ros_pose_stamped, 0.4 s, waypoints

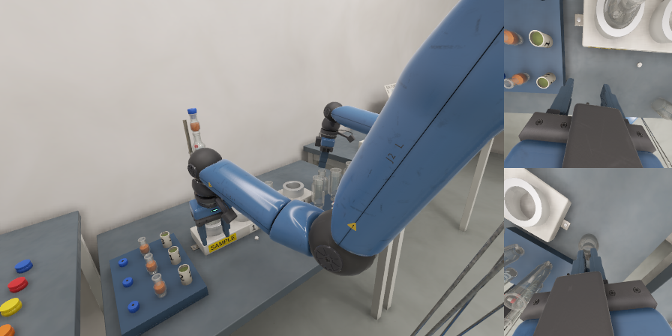R 652 -278 122, 13 11 -98, 64 -77 0, 12. L 555 298 121, 17 -3 -98, -17 -98 0, 53. Camera 41 509 533, 76 -53 -39, -60 -80 -9
right_pose: {position: {x: 0.6522, y: -0.2784, z: 0.1219}, orientation: {x: -0.936, y: -0.340, z: -0.082, w: 0.031}}
right_gripper: {position: 0.0117}
left_pose: {position: {x: 0.5548, y: 0.2980, z: 0.1215}, orientation: {x: 0.992, y: -0.087, z: 0.087, w: 0.008}}
left_gripper: {position: 0.0528}

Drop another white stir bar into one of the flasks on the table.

right_pose: {position: {x: 0.6507, y: -0.2772, z: 0.1079}, orientation: {x: -0.936, y: -0.341, z: -0.084, w: 0.029}}
right_gripper: {position: 0.0089}
left_pose: {position: {x: 0.5546, y: 0.2983, z: 0.1215}, orientation: {x: 0.993, y: -0.081, z: 0.081, w: 0.005}}
